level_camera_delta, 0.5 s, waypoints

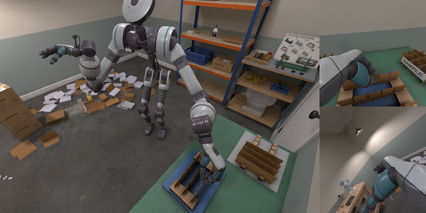R -702 350 854, -65 22 -73, -75 -7 65, 119, tips 21 -14 152, 30 130 154, 6 130 155. L 195 699 268, -30 87 -38, -77 2 64, 0, tips 22 -49 153, 31 -66 155, 6 -68 154. Base. Camera 793, -2 67 74, 100 3 0

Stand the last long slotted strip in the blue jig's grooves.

R500500499 L501504496500500501500t503482494i499511496m500504498 B500500500
